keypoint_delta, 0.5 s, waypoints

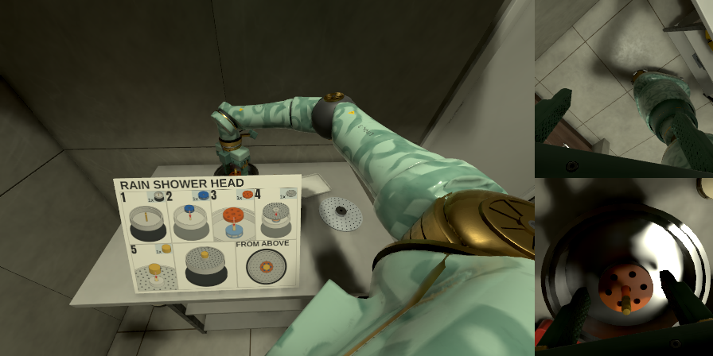R -112 440 506, 0 100 -1, 79 -1 -61, 76. L -470 194 -132, 0 100 0, 76 0 66, 110. Base. Head -41 42. Camera 545, 0 67 74, 100 0 0

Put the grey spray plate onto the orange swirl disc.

R501465499501500501501499501 L501500500499500501499499500 B500500500
